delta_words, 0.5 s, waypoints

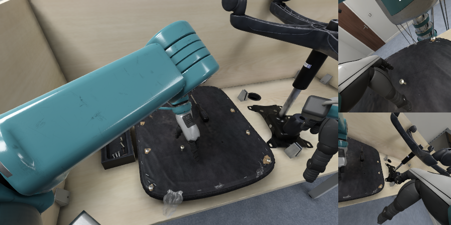R 253 250 174, 0 100 0, 51 0 86, 96, tips 15 -12 123, 21 106 124, 4 106 125. L 63 501 352, -1 100 0, -56 0 83, 70, tips 15 12 123, 15 -105 124, 6 -43 76. Camera 595, 0 69 73, 100 0 0

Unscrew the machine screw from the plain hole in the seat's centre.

R right 0 L left 11 away 1 tipnear 3 cw 18 tipright 1 close 30t500478491i500522492m500500499
